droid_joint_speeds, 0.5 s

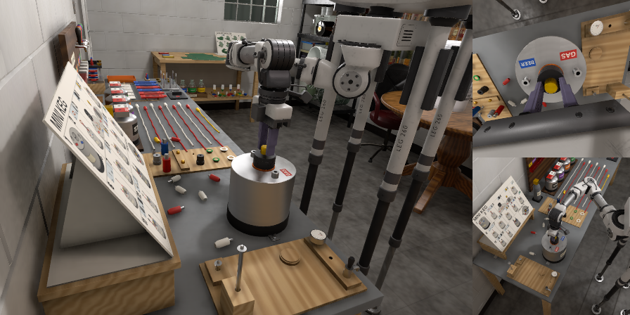R joints 60 93 -78 129 100 -97 -97, 602 31 213, 0 0 -100, 22 98 0, 32. Torso joints 657. Base. Camera 1103 533 518, -57 -70 -43, -80 60 7

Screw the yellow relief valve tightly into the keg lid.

[0.00, -0.06, 0.01, 0.00, -0.04, -0.04, -1.03, 0.71, 0.006, 0.000, 0.000, 0.000]
